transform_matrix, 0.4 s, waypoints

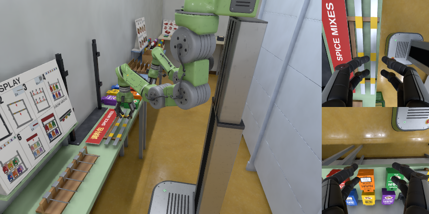R 330 -460 120, 17 0 -99, 0 100 0, 79, tips 18 -48 147, 18 47 147, -18 47 147, -18 -47 147. L 406 -98 92, -1 1 -100, -100 -2 1, 27, tips 18 22 147, 18 -21 147, -18 -21 147, -18 21 147. Base. Camera 97 903 698, 10 -88 -47, -99 -14 6
right matrix: -0.986 -0.004 0.169 0.330 -0.004 1.000 0.001 -0.460 -0.169 0.000 -0.986 0.120; gripper: 0.079; thumb: 0.018 -0.048 0.147; index: 0.018 0.047 0.147; middle: -0.018 0.047 0.147; ring: -0.018 -0.047 0.147
left matrix: 0.022 -1.000 -0.006 0.406 -1.000 -0.022 0.010 -0.098 -0.010 0.006 -1.000 0.092; gripper: 0.027; thumb: 0.018 0.022 0.147; index: 0.018 -0.021 0.147; middle: -0.018 -0.021 0.147; ring: -0.018 0.021 0.147
base: 0.000 0.000 0.000

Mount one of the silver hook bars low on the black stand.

right matrix: -0.986 -0.004 0.170 0.329 -0.004 1.000 0.001 -0.460 -0.170 0.000 -0.986 0.120; thumb: 0.018 -0.048 0.146; index: 0.018 0.048 0.146; middle: -0.018 0.048 0.146; ring: -0.018 -0.047 0.146
left matrix: 0.018 -1.000 0.001 0.411 -1.000 -0.018 0.000 -0.096 0.000 -0.001 -1.000 0.023; thumb: 0.018 0.021 0.147
